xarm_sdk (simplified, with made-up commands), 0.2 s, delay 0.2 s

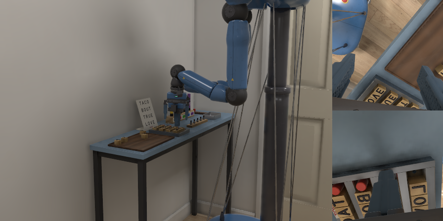R 407 -112 41, 0 0 -100, -96 29 0, 0. L 364 118 130, 5 -1 -100, 98 17 4, 94. Base. Camera -66 2035 531, 24 -95 -18, -97 -24 0
right.set_servo_cartesian([407.3, -112.4, 40.5, -180.0, 0.1, -106.7])
right.set_gripper_position(0)
left.set_servo_cartesian([363.6, 118.1, 130.0, 177.5, 1.3, 99.8])
left.set_gripper_position(850)
base.move(0.0, 0.0, 0.0)

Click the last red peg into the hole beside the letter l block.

right.set_servo_cartesian([399.4, -145.6, 64.7, -179.8, 0.3, -108.8])
right.set_gripper_position(217)
left.set_servo_cartesian([364.3, 118.1, 130.6, 177.5, 1.3, 99.8])
base.move(0.5, 0.2, 0.0)
